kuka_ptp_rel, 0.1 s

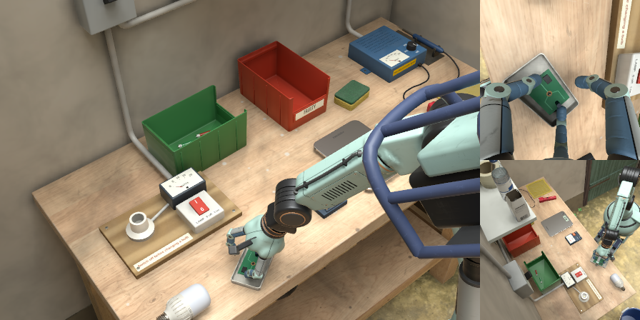R joints -20 5 124 -18 17 80, 433 153 908, 40 11 -91, 67 -71 21, 61, tips 0 -40 147, 30 17 145, -34 23 147. Torso joints 176. Camera -94 764 2022, 47 -53 -71, -78 -63 -4

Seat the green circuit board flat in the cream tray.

PTP_REL {A1 -0.01, A2 -0.11, A3 -0.09, A4 0.17, A5 0.20, A6 -0.17}
GRIP(73.6)
SET_thumb({thumb_x 0.0, thumb_y -2.9, thumb_z 0.2})
SET_index({index_x 2.4, index_y 1.5, index_z 0.1})
SET_middle({middle_x -2.8, middle_y 1.0, middle_z 0.0})
